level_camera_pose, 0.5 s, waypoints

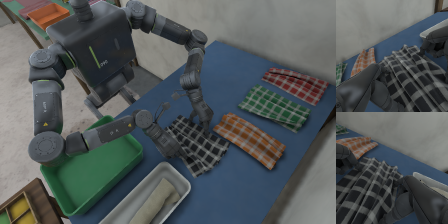R -46 726 359, 20 97 16, 63 -1 -77, 65, tips 15 -10 124, 15 96 126, 6 43 74, -10 40 66, -22 39 60. L 53 726 458, -18 97 -18, -67 1 74, 63, tips 15 5 124, 15 -103 125, 6 -43 74, -10 -41 66, -22 -39 59. Base. Camera 740, -9 79 61, 99 12 0
R488682340520597516563499423065t500500500i500500500m500500500r500500500l500500500 L513681365482597482433501574063t500500500i500500500m500500500r500500500l500500500 B500500500

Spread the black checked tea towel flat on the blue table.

R479682351519597517566500425064i500498500m500500501 L505682377482597482432501573064t499500500i500499500m499500500r500500499
